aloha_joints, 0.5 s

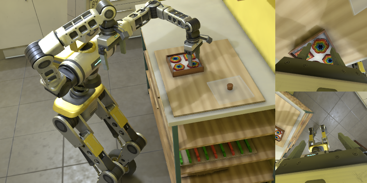R joints 161 28 -115 87 -31 107 -126, 315 -132 417, 0 0 -100, 0 -100 0, 110. L joints 101 83 -100 105 -89 90 18, 383 426 72, 1 1 -100, -7 -100 -1, 64. Torso joints 336. Base. Camera 1130 -1105 1247, -47 63 -62, 85 52 -11
[1.770, 1.446, -1.752, 1.837, -1.556, 1.572, 0.317, 0.59, 2.802, 0.482, -2.014, 1.515, -0.536, 1.873, -2.195, 1.00, 0.336, 0.000, 0.000, 0.000]

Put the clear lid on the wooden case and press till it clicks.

[1.778, 1.131, -1.814, 1.561, -1.527, 1.413, 0.368, 0.36, 2.802, 0.483, -2.014, 1.515, -0.536, 1.873, -2.195, 1.00, 0.336, 0.000, 0.000, 0.000]
